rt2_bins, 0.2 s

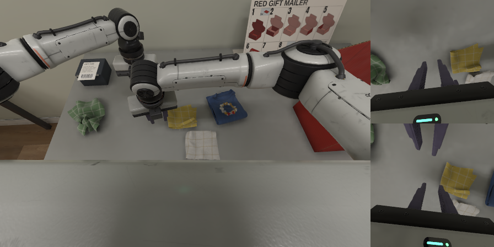R 413 101 86, 19 7 -98, 26 -97 -2, 37. L 509 156 96, -11 -1 -99, 6 -100 0, 32. Base. Head 0 62. Camera 134 0 572, 47 0 -88, 0 -100 0

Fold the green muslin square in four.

0 124 126 134 130 129 148 173 128 148 131 129 125 128 172 128 128 128 128 128
